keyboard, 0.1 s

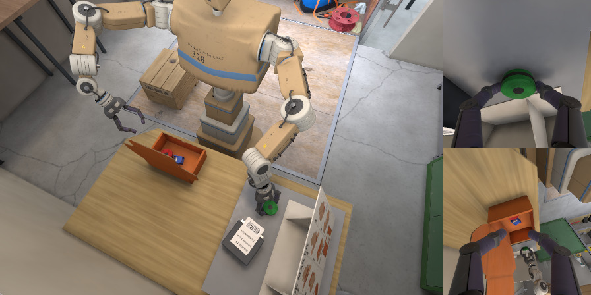R -396 797 503, 52 82 -24, 65 -20 73, 37, tips 0 -27 146, 0 27 146. L 161 941 180, 26 91 -31, 77 0 64, 54, tips 0 38 146, 0 -33 147. Base. Camera 1833, -4 90 44, 100 4 0

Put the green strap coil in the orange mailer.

R> x1 L> a1 r11 w1 x15
